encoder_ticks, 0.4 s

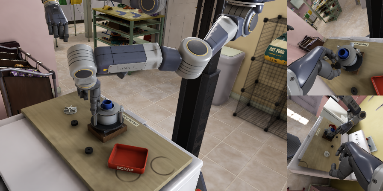R joints 68 94 -83 75 126 -84 -70, 481 -328 272, 0 0 -100, 22 98 0, 16, tips 17 25 107, 17 68 108, 6 43 74, -10 40 66, -22 39 60. L joints 0 77 -66 27 99 -97 -102, 555 -1 144, 0 0 -100, 62 78 0, 29, tips 15 -25 125, 24 -69 126, 7 -68 126, -10 -40 66, -21 -39 60. Torso joints 723. Base. Camera 913 550 567, -64 -59 -49, -71 70 7
2824,3112,1098,2899,3487,1090,1251,16,17,25,107,17,68,108,6,43,74,-10,40,66,-22,39,60,2042,2919,1298,2360,3175,948,893,29,15,-25,125,24,-69,126,7,-68,126,-10,-40,66,-21,-39,60,723,0,0,2048

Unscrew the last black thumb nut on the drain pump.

2824,3112,1098,2898,3487,1089,1250,16,17,25,107,17,68,108,6,43,75,-11,40,66,-21,39,60,2039,2920,1298,2351,3173,944,885,28,15,-26,125,24,-68,126,7,-67,126,-10,-40,66,-21,-39,60,723,0,0,2048
